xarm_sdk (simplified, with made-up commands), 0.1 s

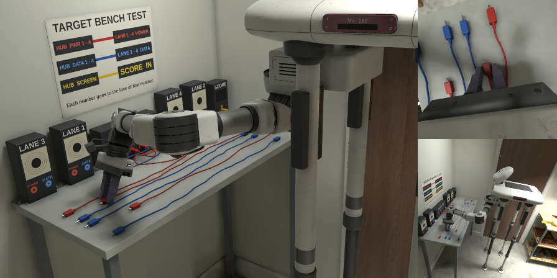R 647 320 865, 0 44 -90, 100 -1 0, 22. Base. Camera -333 999 1450, 61 -71 -35, -77 -63 -7
arm.set_servo_cartesian([647.3, 319.9, 865.2, -180.0, -26.4, 89.4])
arm.set_gripper_position(168)
base.move(0.0, 0.0, 0.0)

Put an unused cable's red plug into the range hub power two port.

arm.set_servo_cartesian([647.9, 320.3, 864.2, -180.1, -26.4, 89.4])
arm.set_gripper_position(0)
